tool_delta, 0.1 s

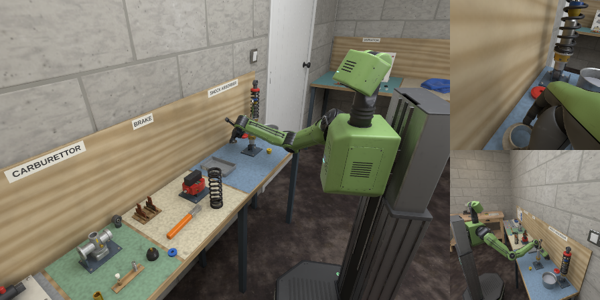R 24 711 1426, -42 89 20, 43 0 90, 24, tips 15 20 125, 15 74 126, 6 44 65, -10 42 58. Base. Camera 768, -2 48 88, 100 3 0

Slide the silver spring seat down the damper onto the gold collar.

R524464464503502495485t501510498i502489498m500500500r500501498 B500500500
